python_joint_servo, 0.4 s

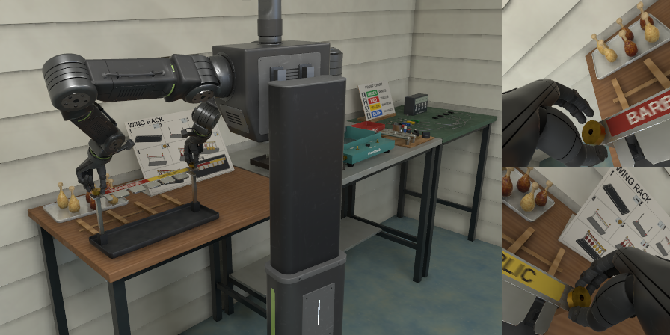R joints 93 -3 -121 110 48 -80 128, 394 84 1040, -1 0 -100, 100 -2 -1, 19, tips 12 22 105, 21 54 106, 6 54 105, -9 36 47, -18 35 43. L joints 50 103 -91 133 20 -46 91, 336 424 1042, 0 -1 -100, -92 -40 1, 37, tips 13 -14 105, 20 -63 105, 5 -64 105, -9 -34 55, -18 -33 50. Torso joints 909. Base. Camera -999 740 1534, 80 -51 -32, -54 -84 -2
right.servo_j([1.624, -0.060, -2.117, 1.926, 0.838, -1.391, 2.242])
right.gripper.move(0.019)
right.move_thumb(0.012, 0.022, 0.105)
right.move_index(0.021, 0.054, 0.106)
right.move_middle(0.006, 0.054, 0.105)
right.move_ring(-0.009, 0.036, 0.047)
right.move_little(-0.018, 0.035, 0.043)
left.servo_j([0.881, 1.800, -1.594, 2.324, 0.346, -0.803, 1.596])
left.gripper.move(0.037)
left.move_thumb(0.013, -0.014, 0.105)
left.move_index(0.020, -0.063, 0.105)
left.move_middle(0.005, -0.064, 0.105)
left.move_ring(-0.009, -0.034, 0.055)
left.move_little(-0.018, -0.033, 0.050)
torso.move(0.909)
base.move(0.000, 0.000, 0.000)

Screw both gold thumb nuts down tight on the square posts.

right.servo_j([1.626, -0.082, -2.118, 1.908, 0.868, -1.415, 2.285])
right.gripper.move(0.005)
right.move_thumb(0.016, 0.044, 0.097)
right.move_index(0.018, 0.042, 0.102)
right.move_middle(0.005, 0.045, 0.101)
right.move_ring(-0.009, 0.035, 0.047)
right.move_little(-0.018, 0.034, 0.044)
left.servo_j([0.880, 1.797, -1.594, 2.327, 0.336, -0.814, 1.603])
left.move_thumb(0.013, -0.015, 0.105)
